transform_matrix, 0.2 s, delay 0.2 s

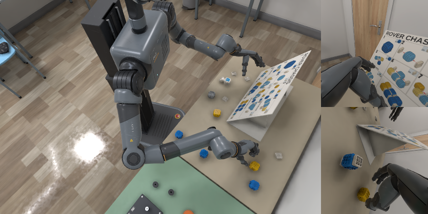R 623 -268 71, 60 -26 -76, 39 92 0, 53, tips 17 12 123, 27 81 125, 6 81 125, -13 40 67. L 569 201 136, 48 -47 -74, -71 -71 -1, 96, tips 17 13 122, 29 -106 123, 6 -107 125, -18 -107 121. Base. Camera 404 -598 1003, -25 44 -86, 94 32 -11
right matrix: -0.702 0.391 0.595 0.623 0.296 0.920 -0.255 -0.268 -0.648 -0.003 -0.762 0.071; gripper: 0.053; thumb: 0.017 0.012 0.123; index: 0.027 0.081 0.125; middle: 0.006 0.081 0.125; ring: -0.013 0.040 0.067
left matrix: 0.521 -0.706 0.480 0.569 -0.525 -0.708 -0.472 0.201 0.673 -0.007 -0.740 0.136; gripper: 0.096; thumb: 0.017 0.013 0.122; index: 0.029 -0.106 0.123; middle: 0.006 -0.107 0.125; ring: -0.018 -0.107 0.121
base: 0.000 0.000 0.000

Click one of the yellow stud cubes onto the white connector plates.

right matrix: -0.702 0.392 0.595 0.629 0.297 0.920 -0.256 -0.271 -0.647 -0.003 -0.762 0.062; thumb: 0.017 0.011 0.123
left matrix: 0.521 -0.706 0.480 0.569 -0.525 -0.708 -0.472 0.200 0.673 -0.006 -0.740 0.136
